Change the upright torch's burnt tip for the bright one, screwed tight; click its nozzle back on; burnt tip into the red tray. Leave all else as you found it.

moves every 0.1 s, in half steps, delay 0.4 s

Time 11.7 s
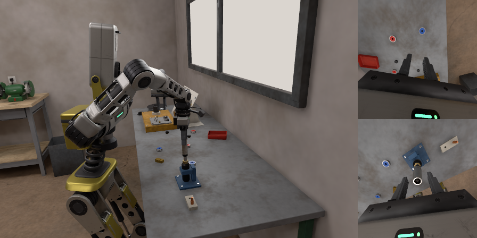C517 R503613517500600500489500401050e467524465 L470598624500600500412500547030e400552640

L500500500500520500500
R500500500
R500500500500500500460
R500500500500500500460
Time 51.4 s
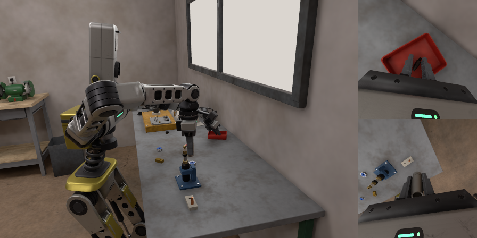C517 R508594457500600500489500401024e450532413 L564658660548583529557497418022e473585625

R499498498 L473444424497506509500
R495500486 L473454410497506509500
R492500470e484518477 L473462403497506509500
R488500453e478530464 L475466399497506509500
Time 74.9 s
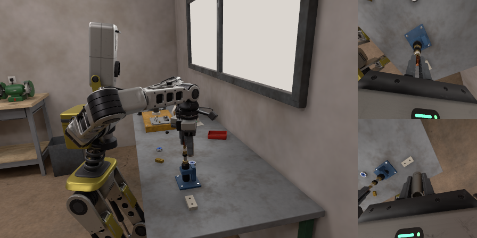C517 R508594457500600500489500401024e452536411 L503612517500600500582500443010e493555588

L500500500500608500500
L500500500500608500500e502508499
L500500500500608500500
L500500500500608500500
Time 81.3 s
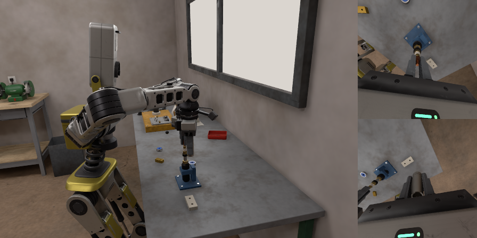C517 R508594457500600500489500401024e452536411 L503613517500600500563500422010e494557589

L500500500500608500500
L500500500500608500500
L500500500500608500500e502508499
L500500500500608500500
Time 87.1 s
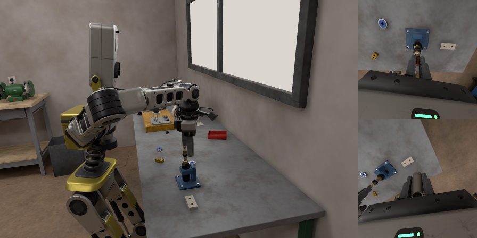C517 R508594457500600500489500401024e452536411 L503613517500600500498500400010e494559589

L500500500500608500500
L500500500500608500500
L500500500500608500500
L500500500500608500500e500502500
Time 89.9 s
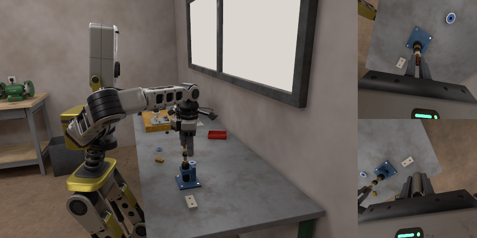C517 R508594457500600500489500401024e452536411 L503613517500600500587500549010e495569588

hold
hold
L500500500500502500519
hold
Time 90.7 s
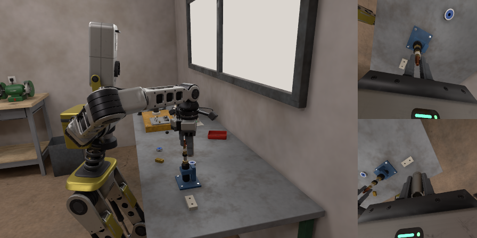C517 R508594457500600500489500401024e452536411 L503613517500600500591500541030e495568588

L498468501500490500500
L499450503500484500500
L501440512500478500500
L501448538500474500500
R499500503 L503464568500470500500
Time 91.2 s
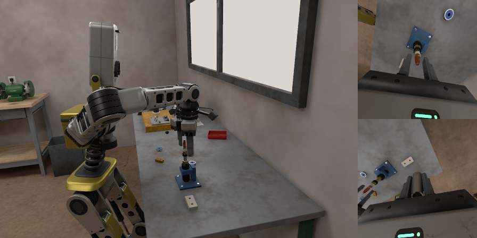C517 R508594457500600500489500401024e452536411 L503611517500600500590500543030e495566588

R498500518 L504478589500470500500e469480579
R497502536 L503488597501472502500e458478588
R495504557 L504492599501472502500e454492586
R493506575 L504494599502472499500e453502577
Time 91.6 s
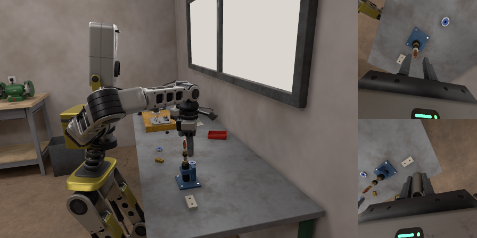C517 R508594457500600500489500401024e452536411 L503599523500600500581500559030e493561595

R494506591 L504494599502472499500e448506576
R493506601 L504492599500470500500e445508569
R491508605 L504494599501470502500e443510562
R491510605 L503494594501474502500
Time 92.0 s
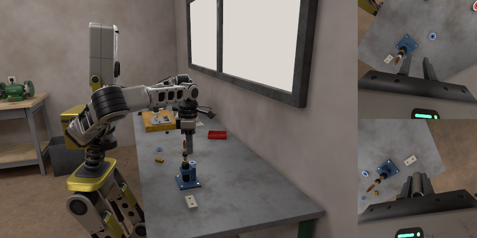C517 R507595466500600500489500401024e457534417 L504597544500600500566500575030e483559614

R491508605 L503494583500478500500
R492506602e530492581 L504496567502480499500
R493508589e522494575 L504496548502486499500
R495506575e516500564 L500498532500490500500
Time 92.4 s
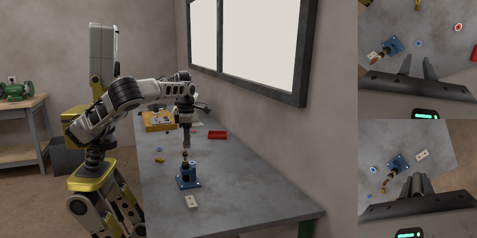C517 R505596489500600500489500401024e466531432 L505595566500600500547500588030e470561628

R496504555 L500498514
R497502536 L501498504
R498500516
R499500506
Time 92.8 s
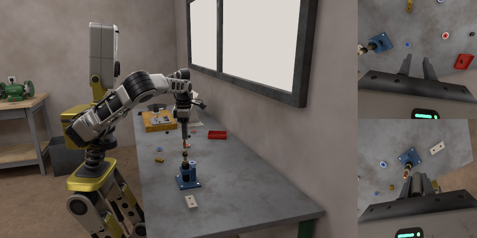C517 R503598510500600500489500401024e471530449 L505594580501600500535500594030e463563634

hold
hold
R501514497
R501532497
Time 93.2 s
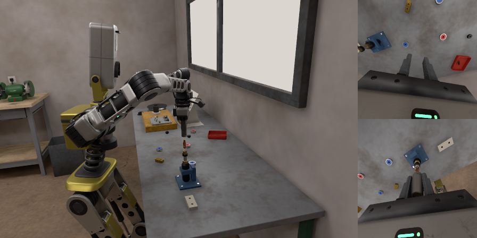C517 R503599517500600500489500401024e472531453 L505594581501600500534500594030e462563634

R500546500
R500552500
R500548500
R500538500e507510507
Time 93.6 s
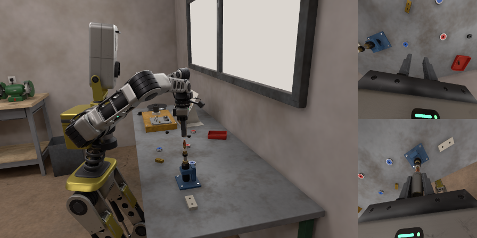C517 R503601517500600500489500401024e473532453 L505594581501600500534500594030e463563634

R500534500
R500532500
R500528500
R498522501
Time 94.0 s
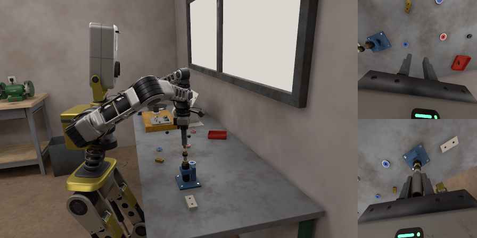C517 R503612517500600500489500401024e475536454 L505594581501600500534500594030e463563634

R500518500
R500522500
R500522500
R500526500
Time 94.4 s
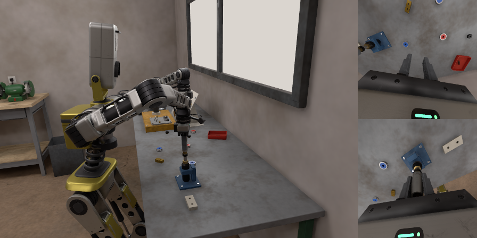C517 R503618517500600500489500401024e477539455 L505594581501600500534500594030e463563634

R500522500
hold
hold
R500514500
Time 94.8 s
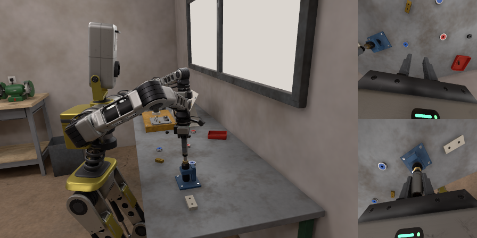C517 R503621517500600500489500401024e477540455 L505594581501600500534500594030e463563634

R500508500
R500502500
R500496500
hold
R500494500 L500500500
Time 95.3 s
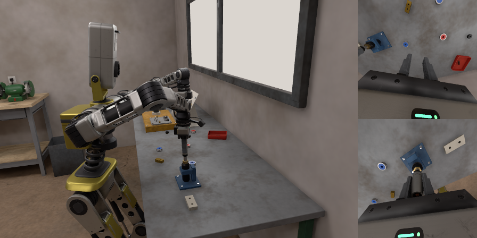C517 R503621517500600500489500401024e477540455 L505594581501600500534500594030e462563634

hold
hold
R500500500
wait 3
R500500500500500500526
hold
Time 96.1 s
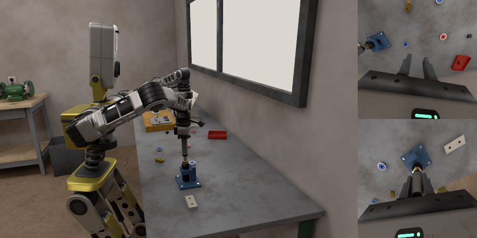C517 R503621517500600500489500401024e477540455 L505594581501600500534500594030e463563634

hold
hold
R500494500
R500476500
R500454500
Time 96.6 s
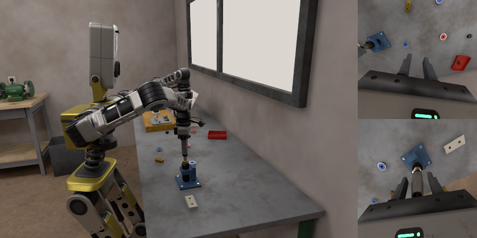C517 R503621517500600500489500401050e477540455 L505594581501600500534500594030e463563634

R500434500
R496424493
R482426473
R470440448e464462447
R457466425e458470427
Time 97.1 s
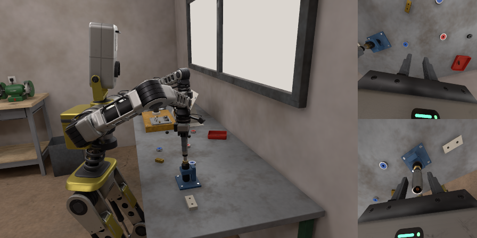C517 R503613517500600500489500401050e475536453 L505594581501600500534500594030e463563634

R450486418e458484417
R456494424e461492425
R465496437
R473496456
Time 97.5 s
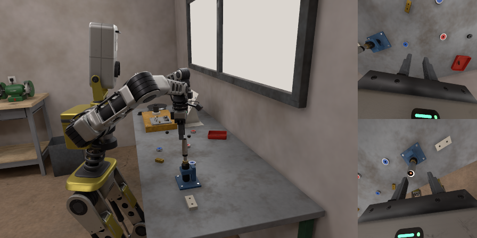C517 R498599509501600500489500401050e468529442 L505594581501600500534500594030e463563634

R484498472
hold
R499500498
hold
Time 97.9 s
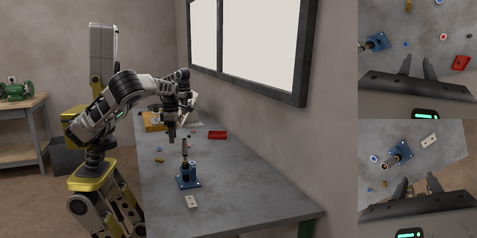C517 R489597493500600501489501401050e460528427 L505594581501600500534500594030e462563634

hold
hold
hold
hold
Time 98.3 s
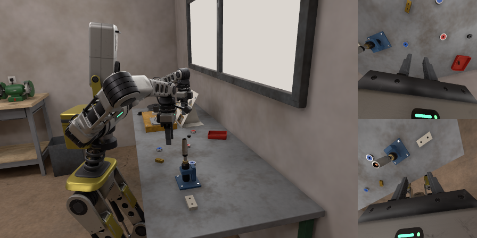C517 R487597491500600500489500401050e459528426 L505594581501600500534500594030e463563634

hold
hold
hold
hold
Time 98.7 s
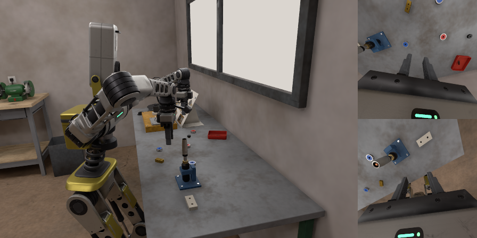C517 R487597491500600500489500401050e459528426 L505594581501600500534500594030e463563634

hold
hold
hold
hold
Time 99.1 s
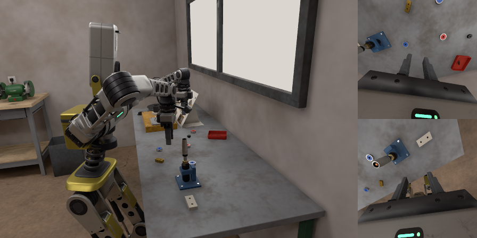C517 R487597491500600500489500401050e459528426 L505594581501600500534500594030e463563634

done
